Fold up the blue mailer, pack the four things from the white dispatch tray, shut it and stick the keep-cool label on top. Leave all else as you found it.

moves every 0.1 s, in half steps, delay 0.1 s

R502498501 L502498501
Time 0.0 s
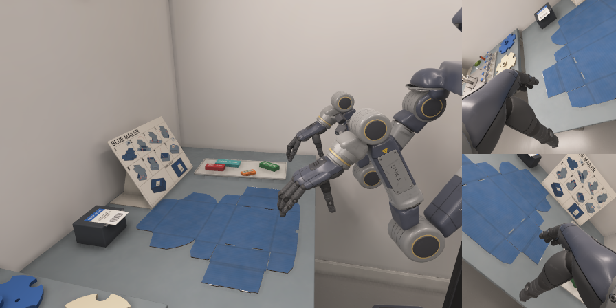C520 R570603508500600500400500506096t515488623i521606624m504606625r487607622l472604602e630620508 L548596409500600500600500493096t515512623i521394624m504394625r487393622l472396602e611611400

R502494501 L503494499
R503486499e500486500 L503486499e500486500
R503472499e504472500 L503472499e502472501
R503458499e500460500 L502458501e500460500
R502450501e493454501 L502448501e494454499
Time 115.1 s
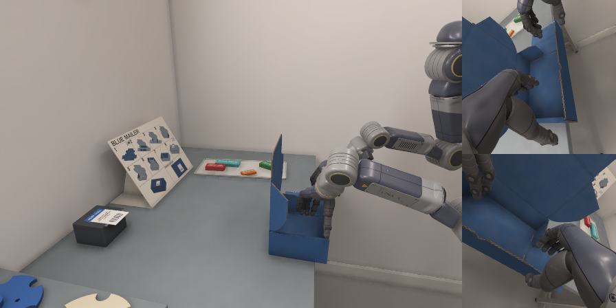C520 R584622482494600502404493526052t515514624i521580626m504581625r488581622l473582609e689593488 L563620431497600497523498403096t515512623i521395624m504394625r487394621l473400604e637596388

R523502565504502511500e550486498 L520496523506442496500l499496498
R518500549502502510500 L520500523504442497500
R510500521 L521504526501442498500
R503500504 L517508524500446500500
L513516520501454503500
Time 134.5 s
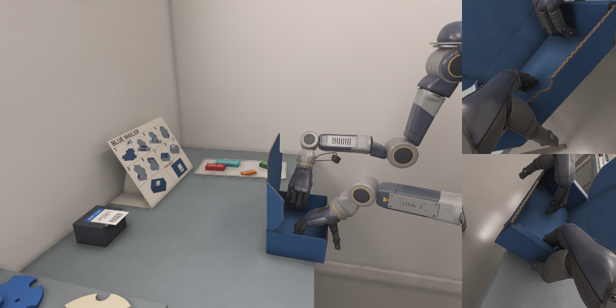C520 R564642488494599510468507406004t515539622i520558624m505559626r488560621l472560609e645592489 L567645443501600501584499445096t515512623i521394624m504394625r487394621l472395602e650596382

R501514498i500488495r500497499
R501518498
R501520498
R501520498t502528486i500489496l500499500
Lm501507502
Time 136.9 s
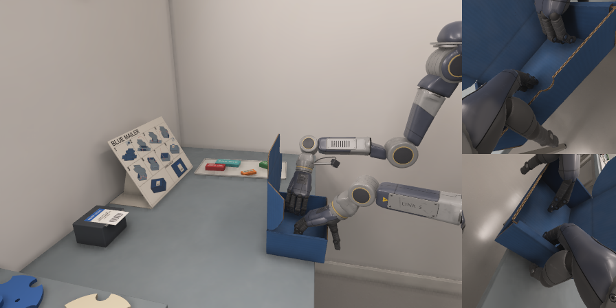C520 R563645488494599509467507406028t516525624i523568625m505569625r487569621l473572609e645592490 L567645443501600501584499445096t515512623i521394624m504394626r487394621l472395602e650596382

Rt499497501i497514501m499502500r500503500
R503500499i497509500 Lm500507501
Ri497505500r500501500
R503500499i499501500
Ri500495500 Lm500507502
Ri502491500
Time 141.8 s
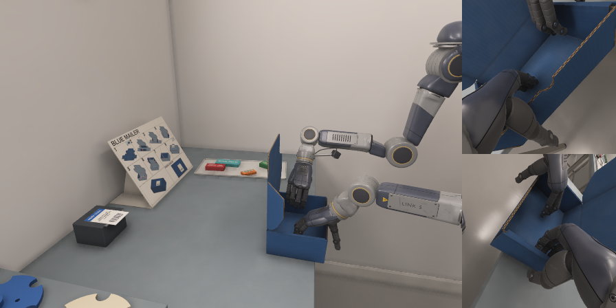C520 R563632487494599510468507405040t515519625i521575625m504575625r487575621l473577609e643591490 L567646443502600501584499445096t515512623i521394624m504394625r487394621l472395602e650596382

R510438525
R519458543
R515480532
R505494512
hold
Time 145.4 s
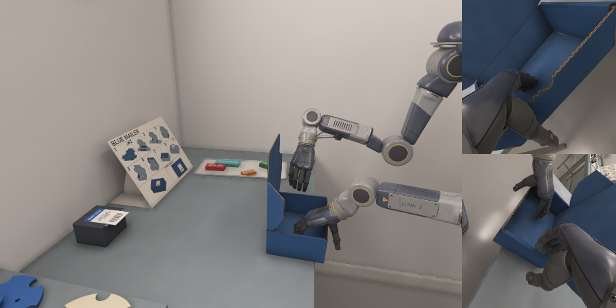C520 R566623494493599510469507405046t515516625i521577625m504578625r487578621l473580609e642591492 L567646443502600501584499445096t515512623i521394624m504393625r487394621l472395602e650596382

R501524503 Lm501507502
R500518500
R502516501
Ri500502501
Ri500503501
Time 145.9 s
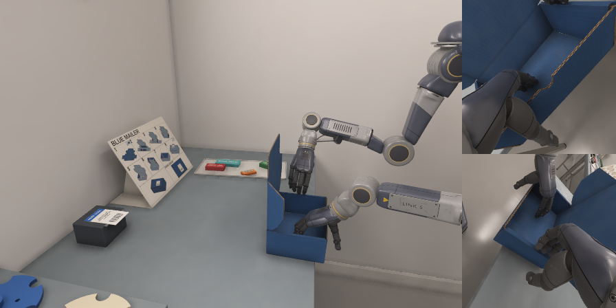C520 R566626494493599508469506405045t515516625i521576625m504578625r487578621l473580609e643591492 L567646443502600500584499445096t515512623i521394624m504392625r487394621l472395602e650596382

Lm500508502
Ri500504501
Lm500508502
Ri500504501
Ri500505502 Lm500509502
hold
R502518501
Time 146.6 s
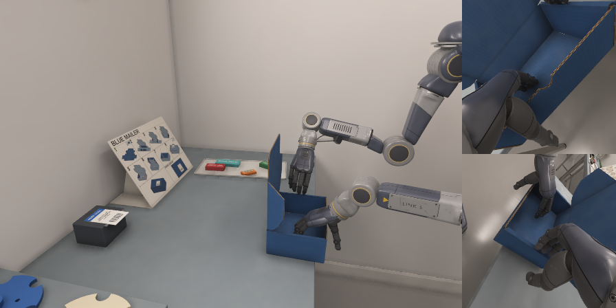C520 R566625494493599508469505405046t515516625i521576625m504578625r487578621l473580609e643591492 L567646443502600500584499445096t515512623i521394624m504393625r487394621l472395602e650596382

R504524502i500505501
R505528503i500505500
R507530504
R507530504i501505500 Lm501510502
hold
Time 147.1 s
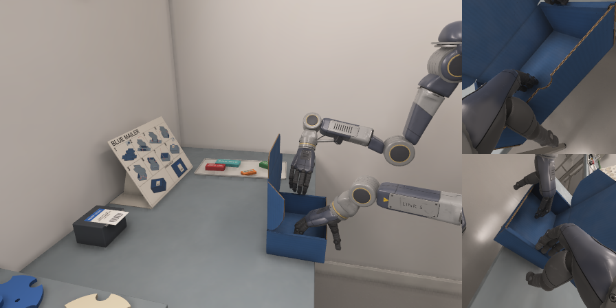C520 R566626494492599507469504405046t515516625i520578625m504578625r487578621l473580609e643591492 L567646443502600500584499445096t515512623i521394624m504392625r487394621l472395602e650596382

hold
Lm501511503
Ri502504502
hold
R506534501
R508540502i503505502
R509544504 Lm500512502
R509548504
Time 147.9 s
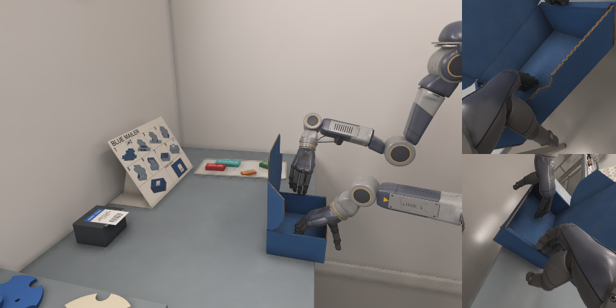C520 R566626494491599506469503405046t515516625i520577625m504578625r487578621l473580609e644591492 L567646443502600500584499445096t515512623i521394624m504392625r487394621l472395602e650596382

hold
Lm500513502
Ri503507502
hold
Lm500514502
hold
Ri503508502
hold
Lm501514502
Ri503508502
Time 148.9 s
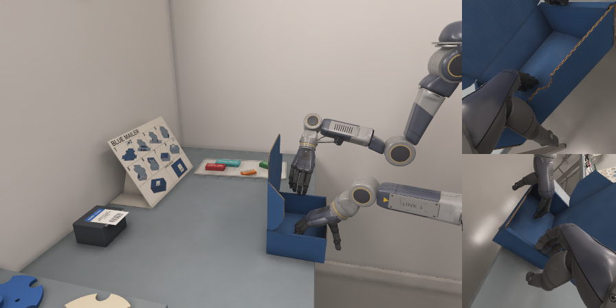C520 R566626494490599505468501405046t515516625i521577625m504578625r487578621l473580609e644591492 L567646443502600500584499445096t515512623i521394624m504393625r487394621l472395602e650596382

Lm501515502
hold
Ri503509502
hold
hold
Lm500515502
hold
Ri503509502
Lm501515502
hold
hold
hold
hold
Ri503510501
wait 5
Lm500514503
hold
hold
hold
hold
Lm500513502
hold
hold
hold
hold
Lm501512502
Ri503509502
hold
hold
hold
R504522497i503509501 Lm500512501
R500494496511500492500t500497500i503513501m500503500r500504500l500504500
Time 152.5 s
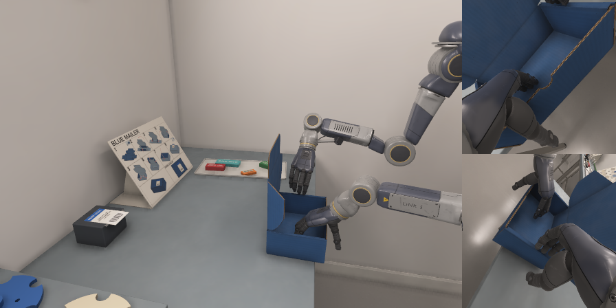C520 R566626494490599505468501405046t515516625i521577626m504578625r487578621l473580609e644591492 L567645443502600500584499445096t515512623i521394624m504394626r487394621l472395602e650596382

R502468501506510492500t500492500i503518499m500508500r500508500l500505500
R505444512500524496500i499505499 Lm500509502
R513452518494540495500i498497499 Lm500507502
R517468520488552492500i497493500l500502500 Lm500506502
R513476522487556491500l500502500 Lm500507502
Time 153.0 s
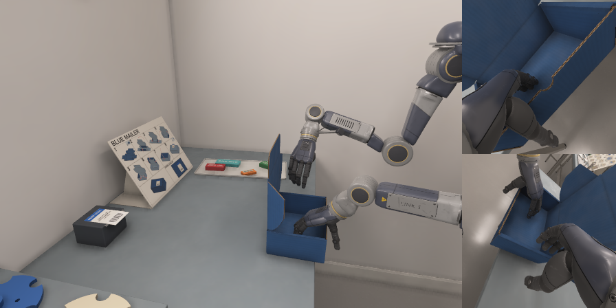C520 R568617497499600504448503415063t515509625i522589626m504585625r487585621l473585609e645592491 L567646443502600500584499445096t515512623i521394624m504396625r487394621l472395602e650596382

R510480525487556489500i499498500l500502500
R501480530487556489500l500502500 Lm500507502
R489482535487556491500e495498493
R474482547484556492500
R461484556485556490500 Lm500506503
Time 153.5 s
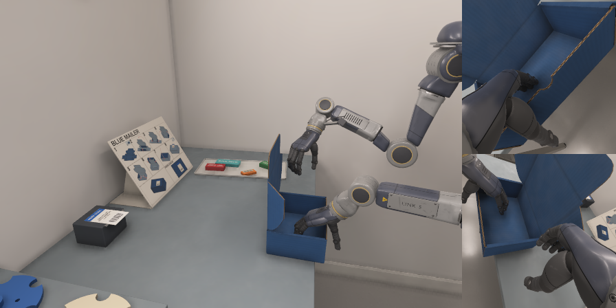C520 R568611505506599489411500454062t515508625i521586626m504585625r487586621l473589609e644592490 L567646443502600500584499445096t515512623i521394624m504395625r487394621l472395602e650596382

R453486562485556490500
R455486558484550492500
R473490536491530496500 Lm500505502
R492496512498510499500
R501500498 Lm500504502
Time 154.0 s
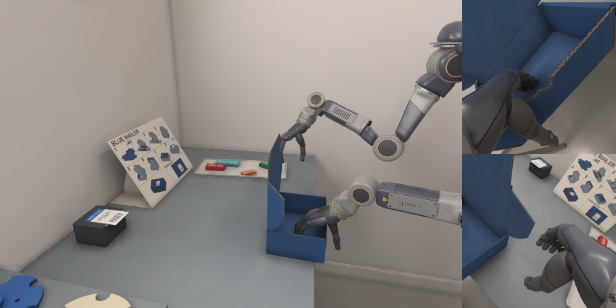C520 R559607518505596474400504493062t515508625i521586626m504585625r487586621l473589609e636588493 L567645443502600500584499445096t515512623i521394624m504396626r487394621l472395602e650596382

hold
Lm500503501
hold
hold
Lm500503502
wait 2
Lm500502502
hold
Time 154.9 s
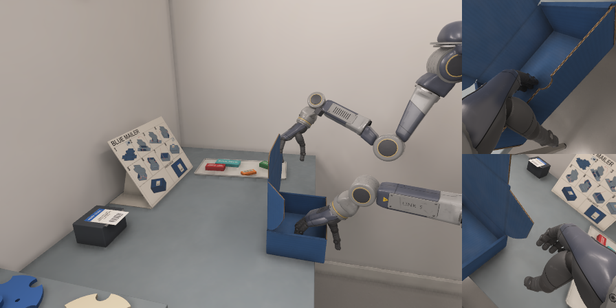C520 R559607518505596474400503493062t515508625i521586626m504585625r487586621l473589609e636588492 L567646443502600500584499445096t515512623i521394624m504394625r487394621l472395602e650596382

hold
hold
hold
Lm500501501
hold
hold
hold
hold
hold
hold
Lm500501501
hold
Lm500500502
hold
hold
hold
hold
hold
hold
Lm500500501
hold
hold
hold
Lm500499501
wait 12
R475522479
R458540459
R485532450504496504500
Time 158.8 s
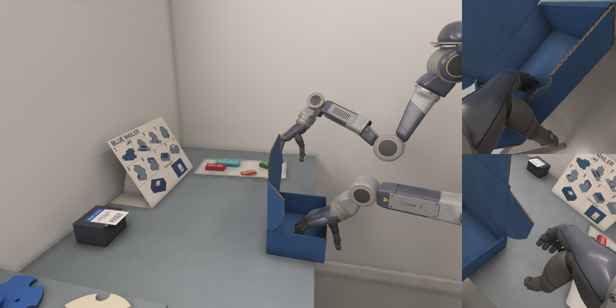C520 R557609516505596474400503493062t515508625i521586626m504585625r487586621l473589609e636588492 L567646443502600500584499445096t515512623i521394624m504393625r487394621l472395602e650596382

R523518449508490511500
R549510451506488523500 Lm500499502
R559506454502490532500
R550504449501492538500
R530504439504494545500i501497500 Lm500498501
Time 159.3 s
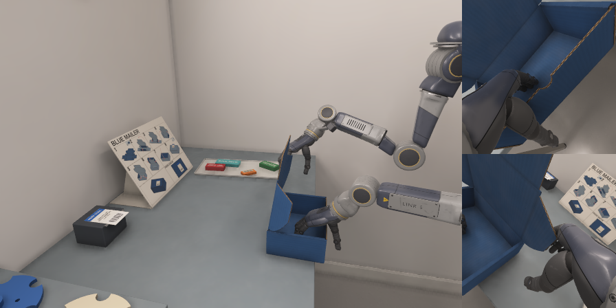C520 R563614502488597479402485485064t515508625i520588626m504585625r487586621l473589609e661596486 L567645443502600500584499445096t515512623i521394624m504394626r487394621l472395602e650596382

R513504430509504545500i502496499
R503500436509512536500
R501498485500500504500i503498500
R502498541489486472500i503500500
R497494568489490459500i502501500
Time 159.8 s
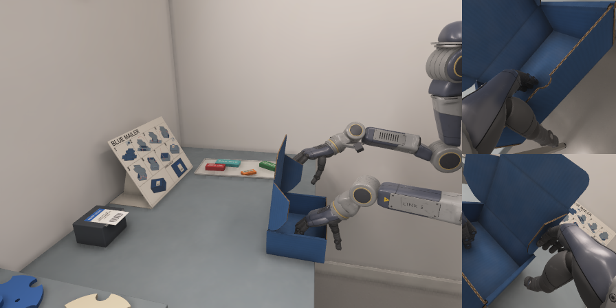C520 R566614493467593483408465485061t515508625i521584625m504585625r487586621l473589609e673596486 L568646443502600500584499445096t515512623i521394624m504392625r487394621l472395602e650596382

R499488569495500457500t500496500i501505500m500504500r500504500l500503499 Lm500501501
R519484556502504465500t500488500i500513500m500512500r500512500l499510496
R539482538507502477500t500480499i499518501m500520500r500517500l499515494
R563490500514500489500i498514500
R573500465519498498500l500507496
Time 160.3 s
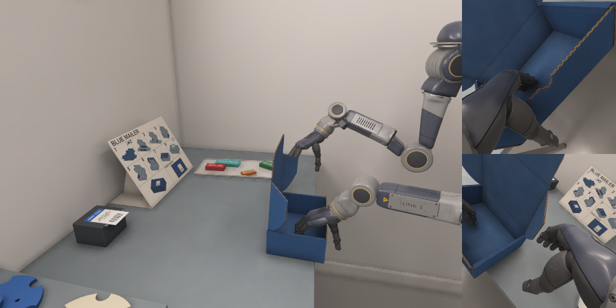C520 R573611507496598482401493485092t515493624i522599625m504601626r487599622l472600604e661596486 L567646443502600500584499445096t515512623i521394624m504394625r487394621l472395602e650596382

R549510437516496499500i499504499r500505500
R514516422512494499500
R487520411509494500500 Lm500500502
R473520406509494500500
R470524409509494500500
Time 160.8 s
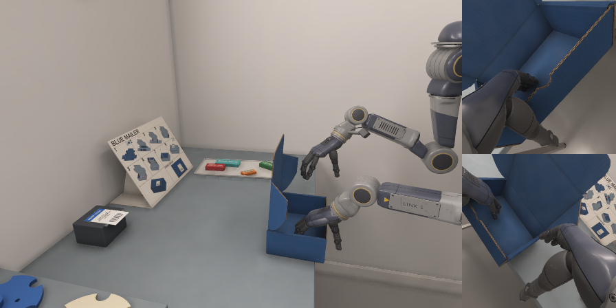C520 R579615487497600495402496480096t515488623i521604625m504606626r487607622l473602604e675596487 L568646443502600500584499445096t515512623i521394624m504393625r487394621l472395602e650596382

R472530417506494501500 Lm500500501
R480542441504496502500
R488556467
R493566483500500500500
R495564488
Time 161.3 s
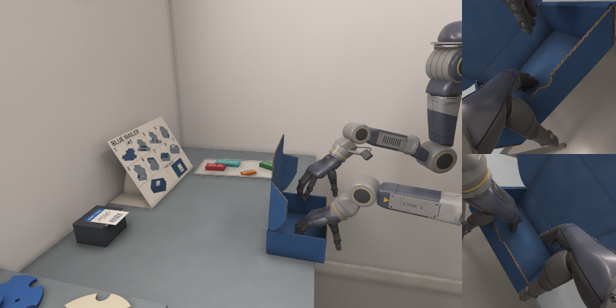C520 R574626471497600500403497476096t515488623i521604625m504606626r487607622l473602604e674596488 L567646443502600500584499445096t515512623i521394624m504393625r487394621l472395602e650596382

R496540494
hold
hold
hold
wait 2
R496500503
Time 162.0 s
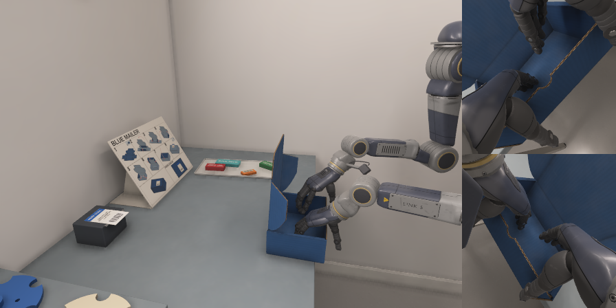C520 R573633470497600500403497476096t515488623i521604625m504606626r487607622l473602604e675596488 L567646443502600500584499445096t515512623i521394624m504393625r487394621l472395602e650596382

hold
hold
hold
hold
hold
Lm500501501
Lm500501502
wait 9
Lm500501501
hold
hold
hold
L501502489496510494500
L496482485499518497500
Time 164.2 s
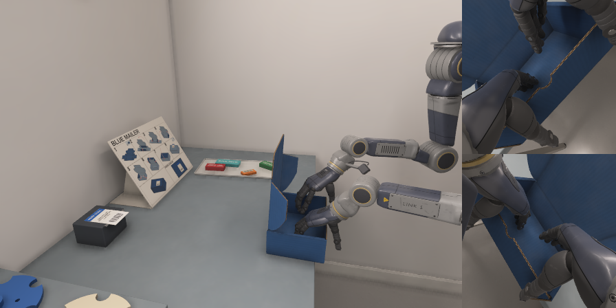C520 R573633470497600500403497476096t515488623i521604625m504606626r487607622l473602604e675596488 L567645443502600500583499444096t515512623i521394624m504393625r487394621l472395602e650596382

L489464486502520501500
L488454487503520504500m500500499
R503498499 L490452488502520505500
R500500500 L487456489504518506500m500499499
R489500504 L482474496
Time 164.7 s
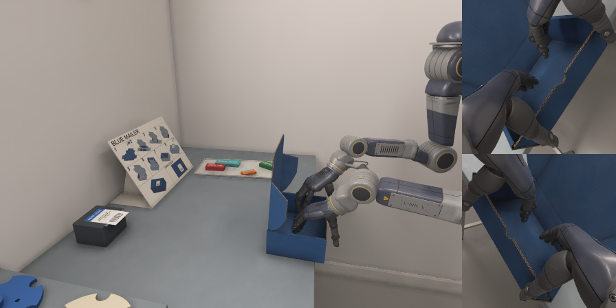C520 R573633470497600500403497476096t515488623i521604625m504606626r487607622l473602604e675596488 L564635439498600502571503430096t515512623i521394624m504394625r487394621l472395602e649596383

R474500507 L473494504
R456500512 L456500512
R443500516 L441500515
R434500521 L433500518
R429498521 L430500519
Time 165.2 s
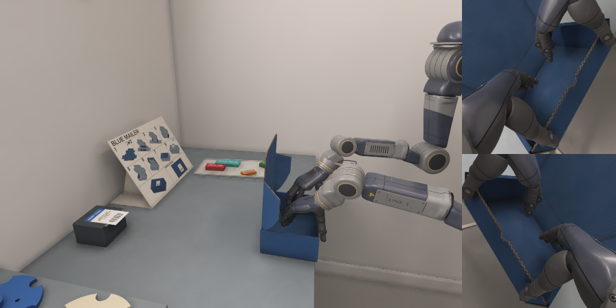C520 R561634473497600499403497476096t515487623i521604625m504606626r487607622l473602604e662596485 L552634442498600503569503428096t515512623i521394624m504394625r487394621l472395602e636596388

R429498521e428488482 L429498521
R429498521 L429498521
R430498519 L429498521
R428498522 L429498521
R429498521 L429498521
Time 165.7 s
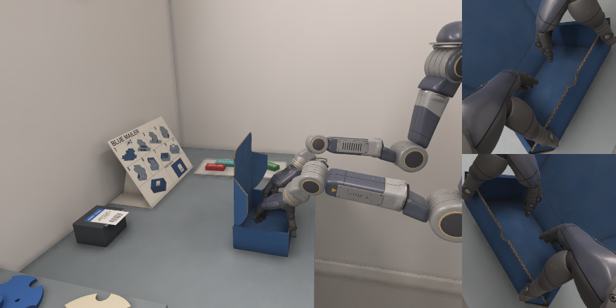C520 R541634479497600499403497476096t515487623i521604625m504606626r487607622l473602604e642591483 L532634448498600503569503428096t515512623i521394624m504394625r487394621l472395602e617591395

R429498521 L428498520
R429498521 L428498518
R428498520 L430498519
R428498520 L429498521
R436492520 L436490517
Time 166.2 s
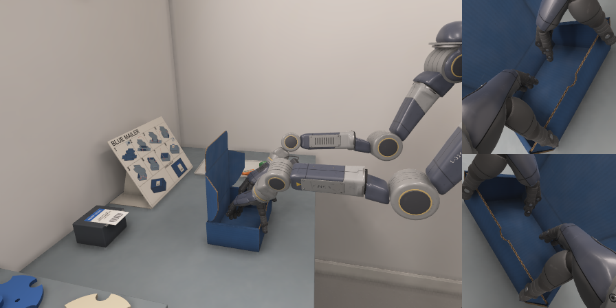C520 R520634485497600499403497476096t515487623i521604625m504606626r487607622l473602604e621579486 L512634454498600503569503428096t515512623i521394624m504394625r487394621l472395602e598578403

R472460511 L473454504
R513430502 L514422485
R548430506 L548428457
R568448516 L562450435t500490502i500508502m500504500r500505500l500503502e551544474
R579468526 L564472420500498500500t500489502i500515502m500512500r500513500l501509505
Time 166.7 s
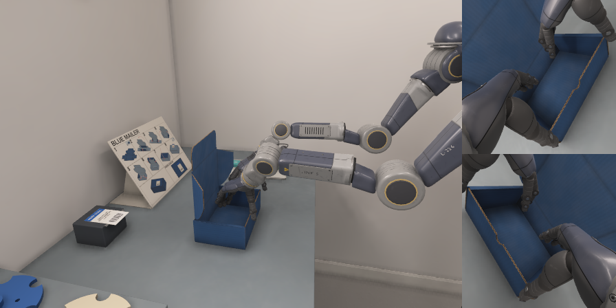C520 R520621489496600500403496476096t515488623i521604625m504606625r487607622l473602604e624581486 L511620449497600503569504428096t515512623i521394624m504394625r487394621l472395602e602582399

R581480534t500509502i500496501m500496500r500496500l499496502 L564484413500496500500i500514501m500512500
R583488539500506500500t500516502i500488501m500488500r500488500l500489505 L563494411500492500500t500494500i500504500m500511500r500505500l501509504
R587492541499510502500t500515501r500488500l500489505 L564498409502488501500t500496500i500502500m500505500r500504500l500503501
R589496542498512504500t500511500m500489500r500488500l500488503 L567502406504486502500t500496500i500501500m500503500l500502501
R588498544498514504500t500509500i500494499m500488500r500488500l500495501 L565502405503484504500t500493501i500505500m500502500
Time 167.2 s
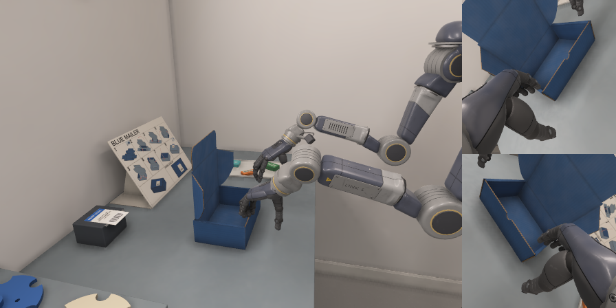C520 R542616498494600500402494481076t515503625i521592626m504595625r487595622l473590609e643591487 L527617425495600504575507434076t515499624i521408626m504408625r487406621l473406607e622593390

R587500546500514504500t500509500i500491500m500488500r500488500l499496500 L564502407501484503500t500499500i500501500m500501500l500501501
R585500545500512504500t500505500i500490500m500490500r500495500l499498499 L564504407502486501500t500493500i500502500m500503500
R585500545498512504500i500497500r500495500 L563504406504486502500t500503500i500499500m499500500
R583500544498512504500t500502500i500497500l500499500 L562504408503486504500t500502500m500499500
R584500542500514504500t500507499i500498499m500498499 L564502409501486503500m500499500
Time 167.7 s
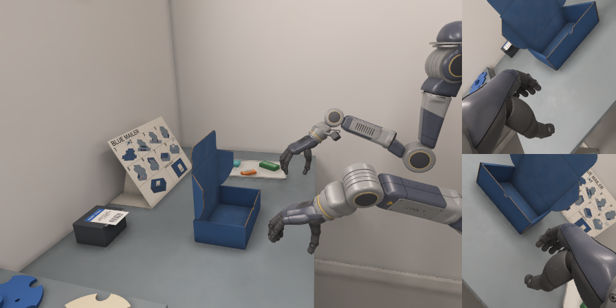C520 R566616510489599500401489494056t515511625i521583626m504581626r487583622l472583609e665596486 L544617399490599506583512446069t515495625i521411626m504410625r487408621l473407608e642596387

R584498542500514504500t500501500m500499500 L564502409503486504500
R583498544500512504500t500508499i500496499m500498499 L562502408503486504500
R583500544500512504500t500498500i501500500m500501500 L562502408501486503500
R583500544498514504500m500501500 L562502408503486504500
R578498541498512504500 L556502414503486504500
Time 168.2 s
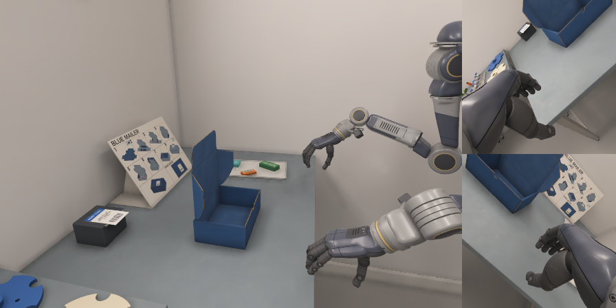C520 R589616522484599502401484506048t515517624i521579625m504580625r487581622l472583609e685594482 L560618374485599507589516458072t515497625i521410626m504409625r487408621l473407608e655595390

R548498524501506503500i500501500 L535502448
R516500508
L501500498
hold
L500500500500498500500
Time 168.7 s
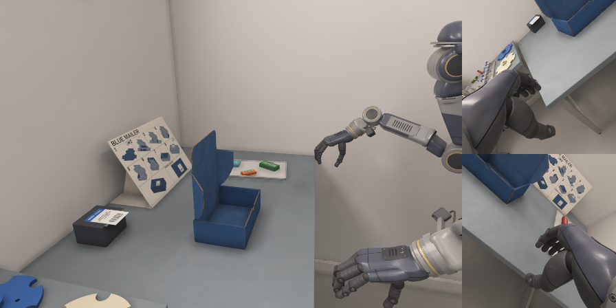C520 R597615527483598502402482510052t515514624i521581625m504581625r487581622l472583609e689593480 L566618364484598507591518462072t515497625i521410626m504409625r487408621l473407608e655595391

hold
R505498498
R506500496
R505500498
hold
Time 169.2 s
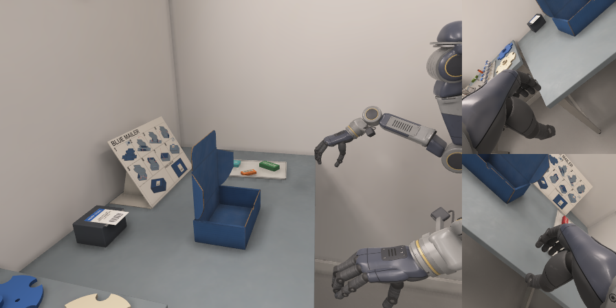C520 R597615526483598502402483510052t515514624i521581625m504581625r487581622l472583609e689593480 L566618364484598507591518463072t515497625i521410626m504409625r487408621l473407608e656595391

hold
hold
B501499501
B506494503
L502498501 B514486506
B522479510
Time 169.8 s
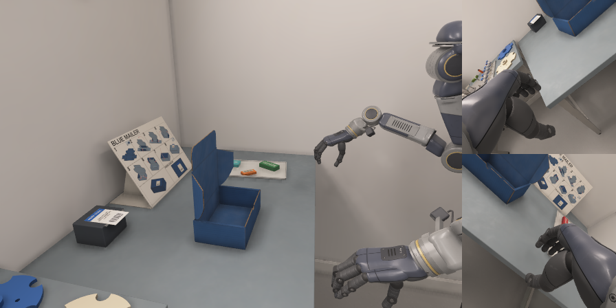C520 R595615528482598503402482509052t515514624i521581625m504581625r487581622l472583609e687593484 L565618365483598507591518464072t515497625i521410626m504409625r487408621l473407608e654595394

B529473514
B535467517
B539462519
B543459521
B546456522
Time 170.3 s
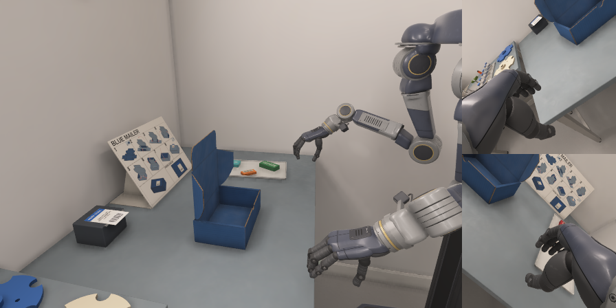C520 R573615546483598501402482503052t515514624i521581625m504581625r487581622l472583609e668593507 L555618382483598506594518470072t515497625i521410626m504409625r487408621l473407608e642595416

B548455523
B548455523
B547456522
B544458521
B540462520
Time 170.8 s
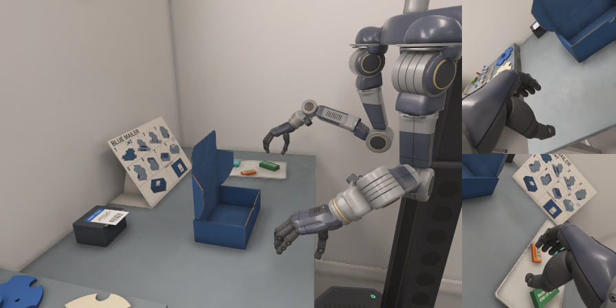C520 R544616567483599499402483494052t515514624i521581625m504581625r487581622l472583609e642593536 L539618402483598504596517478072t515497625i521410626m504409625r487408621l473407608e623595443

B535467517
B529472514
B523478511
B516485508
B508493504
